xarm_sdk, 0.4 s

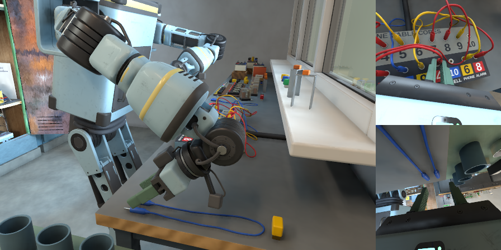R 350 -528 48, -78 -3 -63, 4 -100 0, 52. L 380 -58 67, 61 -26 -75, -39 -92 1, 11. Base. Camera 559 -946 347, -25 92 -32, 96 26 2
right.set_servo_cartesian([350.4, -528.4, 48.0, 179.7, 51.1, 2.0])
right.set_gripper_position(402)
left.set_servo_cartesian([380.0, -57.6, 67.2, 179.3, -41.4, -22.4])
left.set_gripper_position(86)
base.move(0.0, 0.0, 0.0)

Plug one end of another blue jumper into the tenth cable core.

right.set_servo_cartesian([350.8, -530.8, 36.3, 179.7, 51.1, 2.0])
right.set_gripper_position(147)
left.set_servo_cartesian([380.2, -57.6, 49.4, 179.0, -40.2, -22.2])
left.set_gripper_position(3)
base.move(0.1, 0.0, 0.0)
